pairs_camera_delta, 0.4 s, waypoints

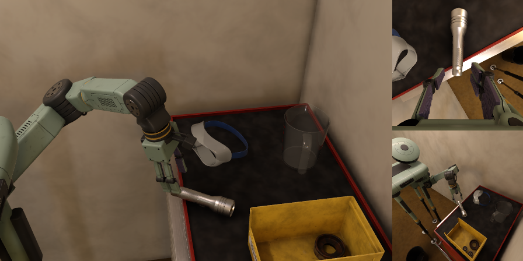R -49 114 1042, 24 74 63, -36 67 -65, 56. Camera 833, -1 -77 -63

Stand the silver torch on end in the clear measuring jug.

position x=+5 y=+39 z=+38 rotation rx=+0.1 ry=+1.5 rz=+1.2 grip=-11
